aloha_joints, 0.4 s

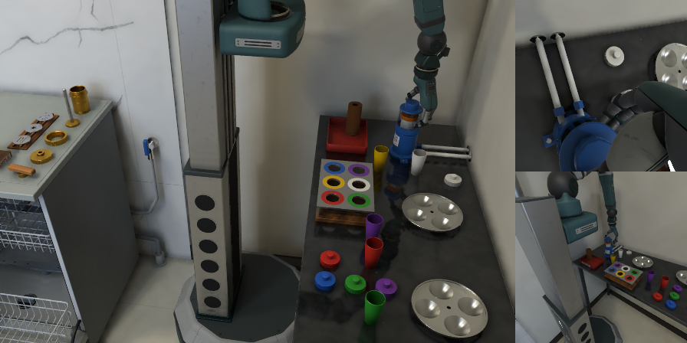R joints -13 60 103 17 72, 499 140 1022, -31 52 -80, 42 -68 -60, 67, tips 17 6 125, 21 88 125, 4 89 125. Torso joints 964. Camera 243 -1271 1766, -13 80 -58, 99 16 0
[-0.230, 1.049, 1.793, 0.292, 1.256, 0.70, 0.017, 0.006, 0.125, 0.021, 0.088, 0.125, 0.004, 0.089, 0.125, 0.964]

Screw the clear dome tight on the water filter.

[-0.272, 1.015, 1.916, 0.206, 2.203, 0.55, 0.016, 0.025, 0.124, 0.020, 0.075, 0.125, 0.005, 0.080, 0.124, 0.964]
